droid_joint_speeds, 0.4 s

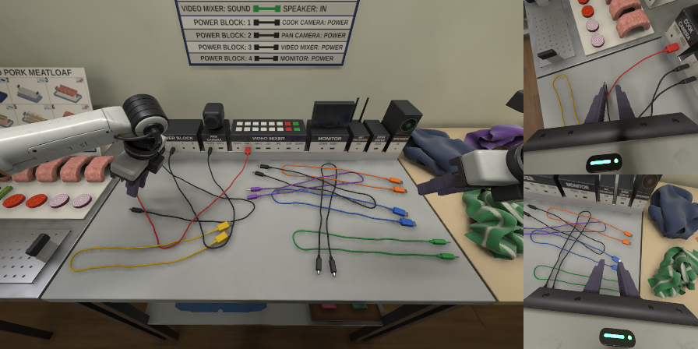R joints 25 72 -9 129 -113 91 40, 451 -360 169, 50 0 -87, -1 -100 0, 30. L joints 83 44 -89 95 -118 106 129, 511 345 88, 9 49 -87, 99 -17 1, 23. Torso joints 392. Base. Head 1 45. Camera 151 2 504, 71 1 -71, 2 -100 0

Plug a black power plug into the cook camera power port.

[0.00, 0.00, 0.00, 0.00, 0.00, 0.00, 0.00, 0.76, 0.08, 0.07, -0.13, 0.13, 0.10, -0.01, 0.16, 0.82, -0.001, 0.000, 0.000, 0.000, 0.00, 0.00]
